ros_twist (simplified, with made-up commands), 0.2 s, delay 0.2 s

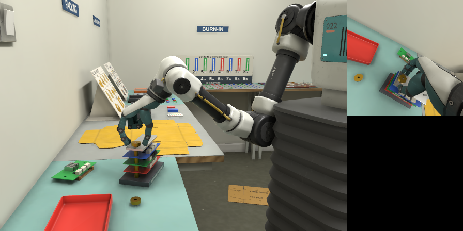R 499 -282 929, 1 1 -100, 80 -59 0, 35, tips 15 21 124, 24 72 125, 7 72 125, -10 40 66, -22 39 60. Base. Camera 757 500 1190, -42 -88 -22, -90 43 0

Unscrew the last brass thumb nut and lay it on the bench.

twist: {linear: {x: 0.002, y: 0.001, z: 0.000}, angular: {x: -0.01, y: -0.01, z: -1.87}}
gripper: {position: 0.036}
thumb: {thumb_x: 0.000, thumb_y: 0.000, thumb_z: 0.000}
index: {index_x: 0.000, index_y: 0.000, index_z: 0.000}
middle: {middle_x: 0.000, middle_y: 0.000, middle_z: 0.000}
ring: {ring_x: 0.000, ring_y: 0.000, ring_z: 0.000}
little: {little_x: 0.000, little_y: 0.000, little_z: 0.000}
cmd_vel: {linear: {x: 0.000, y: 0.000}, angular: {z: 0.00}}
